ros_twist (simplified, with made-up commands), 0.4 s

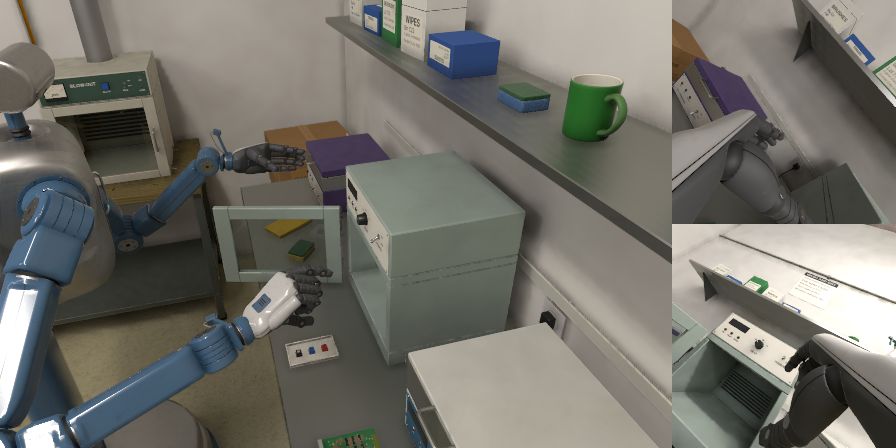R 550 -522 272, 87 6 -50, 49 7 87, 74, tips 21 2 177, 21 131 178, 9 62 105, -14 58 94, -30 56 84. L 777 86 353, 49 -87 -6, -87 -50 8, 136, tips 21 15 175, 30 -148 177, 6 -149 178, -18 -150 173, -40 -147 146. Camera 132 -1372 1051, 42 74 -52, 86 -51 -4

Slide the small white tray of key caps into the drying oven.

right_twist: {linear: {x: 0.012, y: 0.041, z: -0.101}, angular: {x: -0.56, y: 0.27, z: 0.37}}
right_gripper: {position: 0.074}
right_thumb: {thumb_x: 0.000, thumb_y: 0.000, thumb_z: 0.000}
right_index: {index_x: 0.000, index_y: 0.000, index_z: 0.000}
right_middle: {middle_x: 0.000, middle_y: 0.000, middle_z: 0.000}
right_ring: {ring_x: 0.000, ring_y: 0.000, ring_z: 0.000}
right_little: {little_x: 0.000, little_y: 0.000, little_z: 0.000}
left_twist: {linear: {x: 0.000, y: 0.000, z: 0.000}, angular: {x: 0.00, y: 0.00, z: 0.00}}
left_gripper: {position: 0.136}
left_thumb: {thumb_x: 0.000, thumb_y: 0.000, thumb_z: 0.000}
left_index: {index_x: 0.000, index_y: 0.000, index_z: 0.000}
left_middle: {middle_x: 0.000, middle_y: 0.000, middle_z: 0.000}
left_ring: {ring_x: 0.000, ring_y: 0.000, ring_z: 0.000}
left_little: {little_x: 0.000, little_y: 0.000, little_z: 0.000}
